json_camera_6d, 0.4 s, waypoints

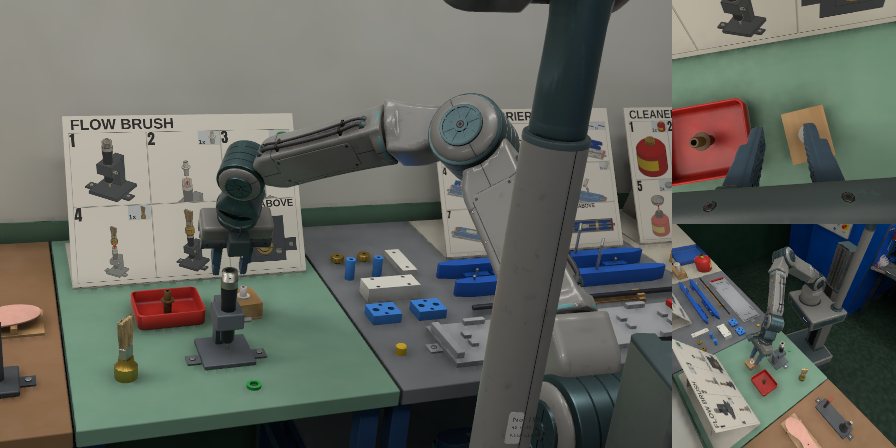R -175 69 1475, -19 66 73, 96 -2 27, 34. Base. Camera 730, 8 -92 -38
{"arm": {"position": [-0.175, 0.069, 1.475], "rotation": [-0.193, -0.752, 0.630, 0.963, -0.023, 0.267], "gripper": 0.034}, "base": [0.000, 0.000, 0.000]}

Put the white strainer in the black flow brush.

{"arm": {"position": [-0.150, 0.085, 1.488], "rotation": [-0.157, -0.753, 0.639, 0.973, -0.008, 0.230], "gripper": 0.034}, "base": [0.000, 0.000, 0.000]}
